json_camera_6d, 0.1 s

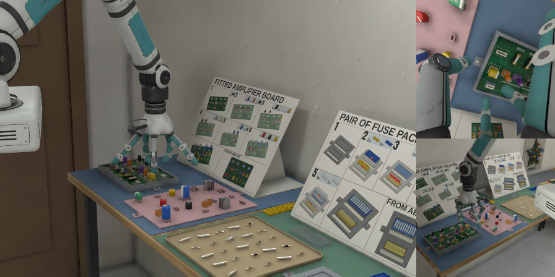R -149 69 1898, -1 96 27, 2 -27 96, 70, tips 0 -50 147, 113 -37 129, 23 32 147, -23 33 147, -112 -37 129. Base. Camera 650, 0 -96 -27
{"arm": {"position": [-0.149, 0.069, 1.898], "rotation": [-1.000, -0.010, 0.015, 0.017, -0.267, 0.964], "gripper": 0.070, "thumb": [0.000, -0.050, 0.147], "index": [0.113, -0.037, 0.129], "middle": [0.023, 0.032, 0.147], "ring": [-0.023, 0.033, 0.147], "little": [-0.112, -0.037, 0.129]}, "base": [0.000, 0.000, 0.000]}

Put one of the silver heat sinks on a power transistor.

{"arm": {"position": [-0.134, 0.070, 1.895], "rotation": [-0.993, -0.031, 0.118, 0.122, -0.272, 0.955], "gripper": 0.049, "thumb": [0.000, -0.039, 0.147], "index": [0.113, -0.036, 0.129], "middle": [0.016, 0.022, 0.147], "ring": [-0.016, 0.023, 0.147], "little": [-0.113, -0.037, 0.129]}, "base": [0.000, 0.000, 0.000]}
